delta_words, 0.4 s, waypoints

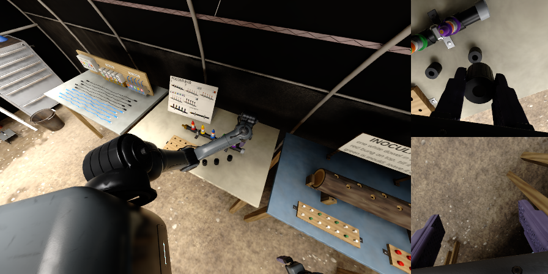R 342 794 -141, 0 100 0, -29 0 96, 94. L 203 686 445, -1 100 0, 45 0 -89, 34. Base. Head 73 55. Camera 1719, 0 82 58, 100 0 0

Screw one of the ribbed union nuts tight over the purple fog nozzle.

R right 0 L right 4 down 24 away 72 ccw 47 close 5 B500500500
